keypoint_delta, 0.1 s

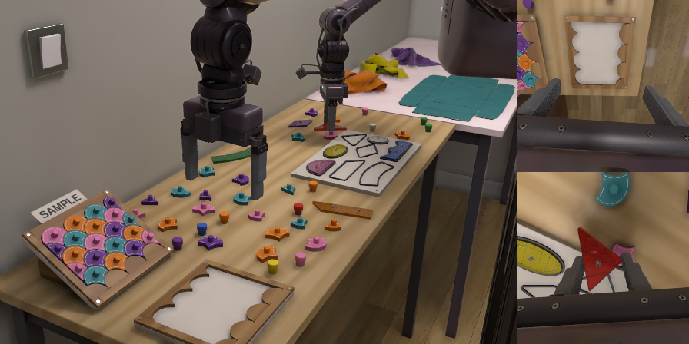R 209 552 1611, 0 100 0, -6 0 100, 49. L -48 373 815, 0 100 0, 84 0 -55, 110. Base. Camera 609, 1 40 92, 100 -1 0

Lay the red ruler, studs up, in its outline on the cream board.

R510499500509501509491501488 L500500500500500500500500500 B500500500
